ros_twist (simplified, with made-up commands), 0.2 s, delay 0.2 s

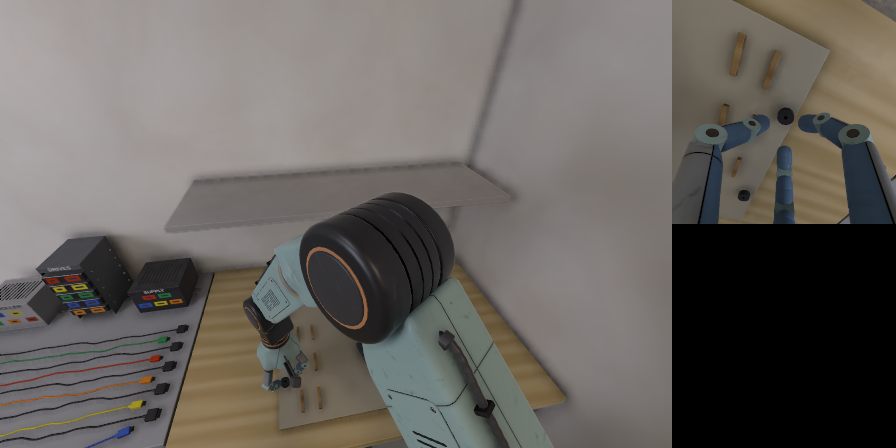R 402 267 65, 0 0 -100, 11 99 0, 36, tips 0 -26 147, 23 13 146, -22 13 146. Base. Camera 56 196 734, 81 -14 -56, -17 -99 0

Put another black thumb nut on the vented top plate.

twist: {linear: {x: 0.000, y: 0.008, z: -0.049}, angular: {x: 0.00, y: 0.00, z: 0.00}}
gripper: {position: 0.036}
thumb: {thumb_x: 0.000, thumb_y: 0.000, thumb_z: 0.000}
index: {index_x: 0.000, index_y: 0.000, index_z: 0.000}
middle: {middle_x: 0.000, middle_y: 0.000, middle_z: 0.000}
cmd_vel: {linear: {x: 0.000, y: 0.000}, angular: {z: 0.00}}
